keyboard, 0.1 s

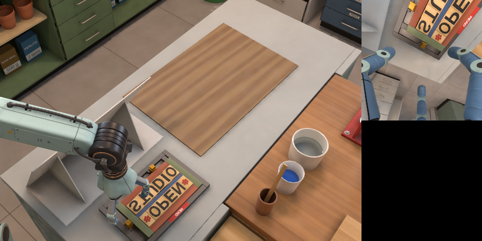R -145 952 482, 0 100 0, 74 0 -67, 99, tips 0 -58 146, 49 29 147, -50 29 147. Base. Camera 1116, 1 79 62, 100 -1 0

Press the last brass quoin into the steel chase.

esc
